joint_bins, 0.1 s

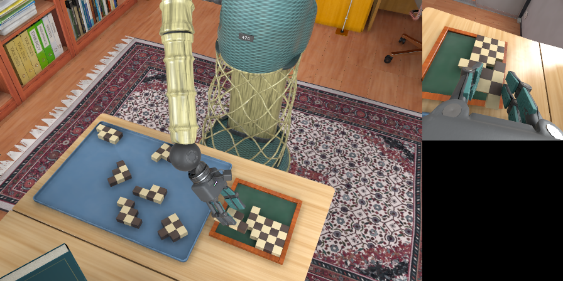R joints 120 -10 17 77 50 -37 72, 865 188 96, 7 65 -75, 99 -10 0, 50. Torso joints 632. Camera 1443 337 1057, -63 -24 -74, -37 93 2

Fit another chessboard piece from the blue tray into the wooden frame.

125 125 127 121 126 124 128 92 128
